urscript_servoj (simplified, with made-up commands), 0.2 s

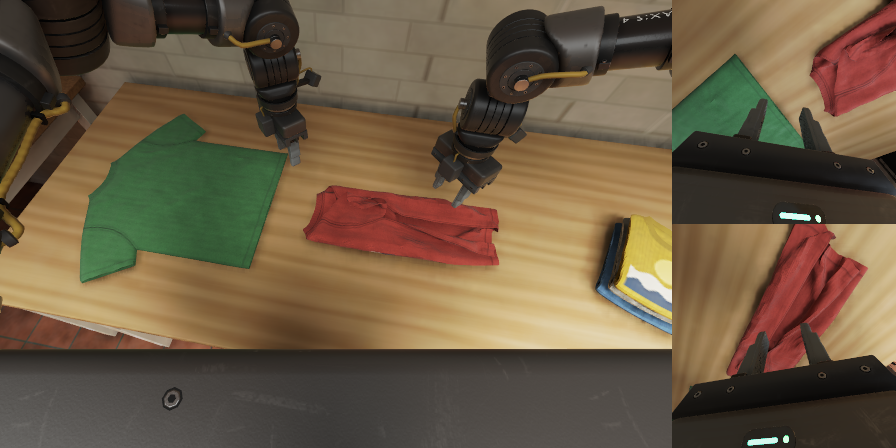R joints 100 31 -116 109 -68 1 44, 490 -227 122, 0 0 -100, -84 -54 0, 45. L joints 98 7 -115 75 -68 14 -78, 589 101 132, 0 0 -100, -84 -54 0, 46. Torso joints 767. Base. Head 0 60. Camera 117 0 645, 50 0 -87, 0 -100 0
right: servoj([1.7391, 0.5328, -2.0205, 1.9062, -1.1813, 0.0172, 0.7705])
right: rq_move(150)
left: servoj([1.7084, 0.1248, -2.0082, 1.3127, -1.1929, 0.2371, -1.3640])
left: rq_move(149)
set_torso([0.767])
set_base([0.000, 0.000, 0.0000])
set_head([-0.0003, 1.0523])

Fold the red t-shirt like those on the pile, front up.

right: servoj([1.7379, 0.5081, -2.0170, 1.9294, -1.1880, -0.0023, 0.7860])
left: servoj([1.6996, 0.1091, -2.0058, 1.2781, -1.2012, 0.2512, -1.3419])
set_head([-0.0030, 1.0513])
